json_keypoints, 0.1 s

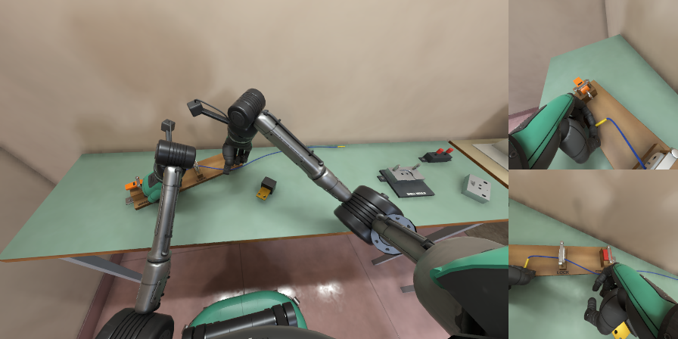R 480 -11 76, -35 30 -89, 90 -15 -41, 5, tips 17 32 107, 18 61 108, 6 44 74, -10 40 66, -21 39 59. L 490 160 18, 31 -13 -94, 7 -98 16, 0, tips 17 -38 106, 19 -52 108, 7 -44 66, -10 -42 59, -21 -41 53. Base. Head -11 40. Camera 151 -18 459, 64 -15 -76, -19 -98 3
{"right": {"points": [522.4, -47.7, 181.8, 468.7, -9.6, 80.7, 491.2, -13.2, 70.5], "thumb": [17.3, 32.4, 106.5], "index": [18.1, 61.1, 108.1], "middle": [6.1, 43.7, 74.3], "ring": [-9.5, 40.4, 65.7], "little": [-21.3, 38.8, 59.4]}, "left": {"points": [452.9, 176.5, 131.3, 490.9, 150.5, 20.0, 489.5, 170.2, 16.8], "thumb": [17.2, -37.9, 106.0], "index": [19.1, -51.6, 107.9], "middle": [6.6, -43.9, 65.9], "ring": [-10.2, -41.6, 58.5], "little": [-21.4, -41.1, 53.3]}, "base": [0.0, 0.0, 0.000], "head": [-0.199, 0.700]}

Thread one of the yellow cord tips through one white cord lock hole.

{"right": {"points": [522.0, -49.1, 181.2, 467.3, -10.6, 80.8, 490.1, -14.6, 70.0], "thumb": [17.3, 32.8, 107.4], "index": [18.1, 60.9, 108.0], "middle": [6.1, 43.8, 74.5], "ring": [-9.5, 40.6, 65.7], "little": [-21.2, 38.8, 59.4]}, "left": {"points": [453.6, 177.5, 124.3, 491.0, 152.1, 12.7, 488.9, 171.8, 9.3], "thumb": [17.5, -40.1, 105.0], "index": [20.1, -48.2, 105.7], "middle": [6.5, -44.0, 66.2], "ring": [-10.2, -41.6, 59.1], "little": [-20.8, -41.0, 52.9]}, "base": [0.0, 0.1, 0.000], "head": [-0.197, 0.700]}
